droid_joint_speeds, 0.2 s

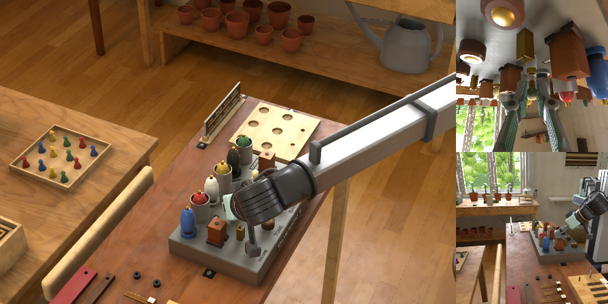R joints -62 89 284 285 -43 -102 -77, 642 797 114, 50 -50 -71, 71 70 0, 13. Torso joints 637. Base. Camera 142 1767 1204, 35 -67 -65, -89 -46 -1

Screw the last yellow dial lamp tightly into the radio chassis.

[0.01, -0.03, -0.002, -0.002, 0.00, 0.03, 0.02, 1.00, 0.000, 0.000, 0.000, 0.00]
